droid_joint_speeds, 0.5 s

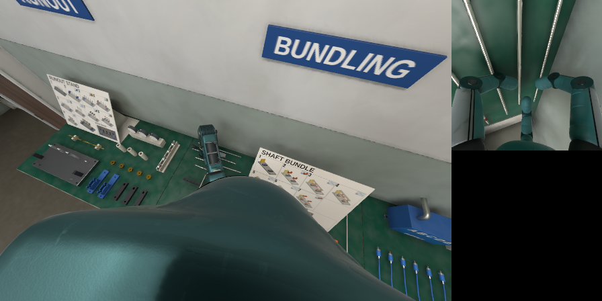R joints -29 17 87 12 -113 69, 451 161 809, 33 -29 -90, 75 -50 44, 34, tips 0 -26 136, 22 12 137, -22 12 136. Torso joints 698. Base. Camera 93 18 1574, 46 13 -88, 27 -96 0

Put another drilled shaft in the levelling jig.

[0.45, -0.21, 0.18, 0.90, 0.17, 0.65, 0.77, 0.000, 0.000, 0.000, 0.000, 0.000, 0.000, 0.000, 0.000, 0.000, 0.000, 0.000, 0.000, 0.000]
